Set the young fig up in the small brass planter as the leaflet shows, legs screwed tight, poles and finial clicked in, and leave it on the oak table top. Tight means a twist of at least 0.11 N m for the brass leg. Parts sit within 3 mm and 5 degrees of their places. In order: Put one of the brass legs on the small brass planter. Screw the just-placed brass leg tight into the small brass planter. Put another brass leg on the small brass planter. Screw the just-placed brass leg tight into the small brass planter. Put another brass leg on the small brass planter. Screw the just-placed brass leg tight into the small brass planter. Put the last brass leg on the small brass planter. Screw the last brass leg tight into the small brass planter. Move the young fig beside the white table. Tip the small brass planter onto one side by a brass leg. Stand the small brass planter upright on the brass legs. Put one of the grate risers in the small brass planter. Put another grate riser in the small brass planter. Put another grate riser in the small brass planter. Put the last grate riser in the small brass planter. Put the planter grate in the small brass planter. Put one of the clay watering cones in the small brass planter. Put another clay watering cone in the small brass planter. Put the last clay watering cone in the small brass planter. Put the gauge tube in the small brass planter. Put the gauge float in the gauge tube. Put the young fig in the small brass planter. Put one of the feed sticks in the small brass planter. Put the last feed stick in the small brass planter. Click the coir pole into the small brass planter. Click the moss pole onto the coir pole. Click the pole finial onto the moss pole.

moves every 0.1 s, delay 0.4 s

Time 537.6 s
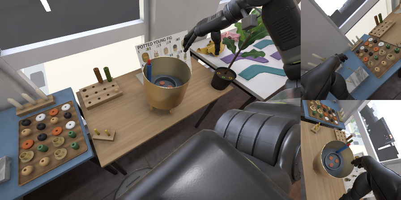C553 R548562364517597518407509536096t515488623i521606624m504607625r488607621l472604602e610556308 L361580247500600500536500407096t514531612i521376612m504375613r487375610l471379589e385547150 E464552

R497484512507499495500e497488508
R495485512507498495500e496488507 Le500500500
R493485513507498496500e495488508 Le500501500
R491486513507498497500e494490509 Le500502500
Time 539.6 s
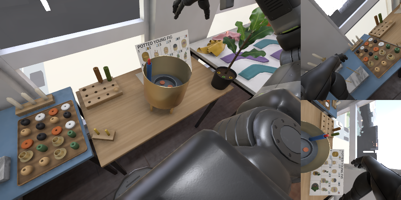C553 R537544389523580555405507530096t515488623i521606624m504607625r488607621l472604602e602543320 L361579247500600500536500407096t514531612i521376612m504375613r487375610l471379589e385547150 E464552

R517513510500504504500
R520513509500505503500
R524515508499506503500
R526515508499506502500
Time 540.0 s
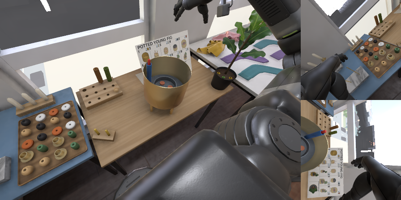C553 R540549394520581554406501533096t515488623i521606624m504607625r488607621l472604602e604544317 L361580247500600500536500407096t514531612i521376612m504375613r487375610l471379589e385547150 E464552

R529514507500507502500
R530514505500507502500
R532514503499508501500
R532513501499508500500
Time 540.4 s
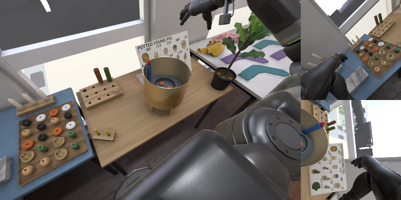C553 R549556398521583552409497541096t515488623i521606624m504607625r488607621l472604602e608546311 L361581247500600500536500407096t514531612i521376612m504375613r487375610l471379589e385547150 E464552

R533512500500508500500
R533510499500508500500
R532509498499507499500
R532508497499507499500
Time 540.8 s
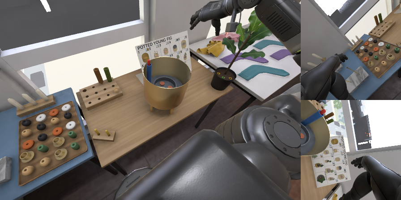C553 R562562400524584549414496550096t515488623i521606624m504607625r488607621l472604602e612547304 L361581247500600500536500407096t514531612i521376612m504375613r487375610l471379589e385547150 E464552

R531507496500507499500
R529505496500507498500
R527504495500507498500
R525503495500506498500
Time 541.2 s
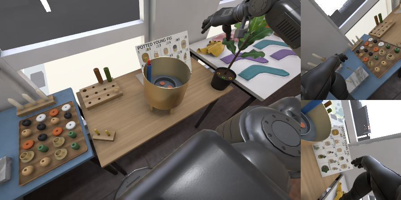C553 R575566399529584546419496558096t515488623i521606624m504607625r488607621l472604602e615547299 L361581247500600500536500407096t514531612i521376612m504375613r487375610l471379589e385547150 E464552

R523502495500505498500
R520501495500505498500
R517500496500504499500
R514500496500503499500
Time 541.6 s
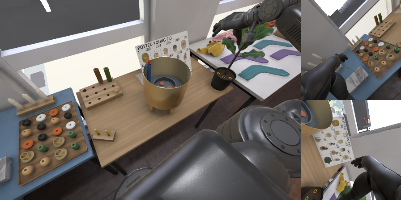C553 R589569396536583543426498567096t515488623i521606624m504607625r488607621l472604602e617548291 L361581247500600500536500407096t514531612i521376612m504375613r487375610l471379589e385547150 E464552

R511500497500503499500
R508500498
R505499499500501499500
R502499499
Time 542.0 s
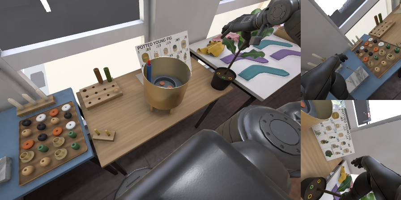C553 R598570394540582540430499571096t515488623i521606624m504607625r488607621l472604602e618548287 L361581247500600500536500407096t514531612i521376612m504375613r487375610l471379589e385547150 E464552

hold
hold
hold
hold
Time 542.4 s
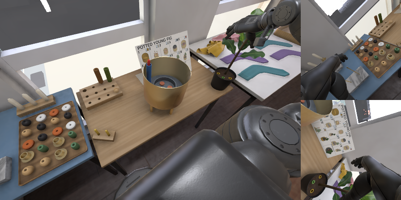C553 R602570393542582539432500573096t515488623i521606624m504607625r488607621l472604602e619547286 L361581247500600500536500407096t514531612i521376612m504375613r487375610l471379589e385547150 E464552

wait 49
R491500503t500511502i500491501m500495500r500494500l500497502
R481502507t500517502i500486501m500489500r500489500l501492504
R463507512498493501500t500516501i500486500m500488500r500487500l501492504
R449512515497485502500t500512500i500488500m500488500r500487500l501493503
R441515517495475503500t500511500i500487500m500488500r500487500l500494503
R440517517494468504500t500513500i500487500m500488500r500487500l500491503
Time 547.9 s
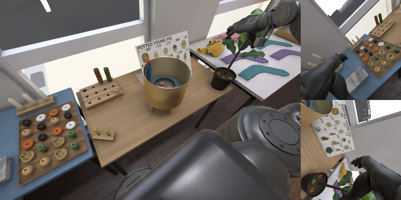C553 R599570393542582539432500573092t515494624i521599625m504603625r488603621l472603603e618547288 L361581247500600500536500407096t514531612i521376612m504375613r487375610l471379589e385547150 E464552

R439517517492461504500t500506500i500495500m500488500r500488500l500488502
R439517518491458503500t500503500i500495500m500490500r500495500l500486501
R440515519491459502500t500502500m500495500r500496500
R443513519492463501500m500497500l500497500
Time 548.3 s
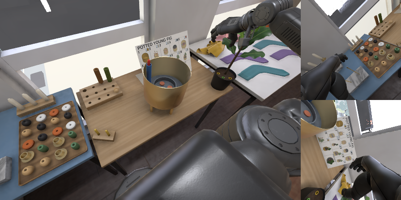C553 R579575400529585544415501553057t515512625i521581625m504587625r488585621l472593608e614546300 L361581247500600500536500407096t514531612i521376612m504375613r487375610l471379589e385547150 E464552

R456509514495474500500t500503500i500498500l500499500
R472506509498486500500t501510498i500494499m500496499
R488502504499495500500t500501500i500501500m500499500
Ri500502500
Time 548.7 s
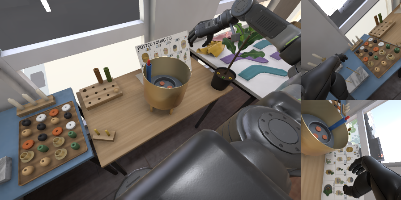C553 R553583407500591540400501499042t515518625i521575625m504576625r488576621l472577610e599546322 L361581247500600500536500407096t514531612i521376612m504375613r487375610l471379589e385547150 E464552

R500499499500500500500
hold
Rt500499500
hold
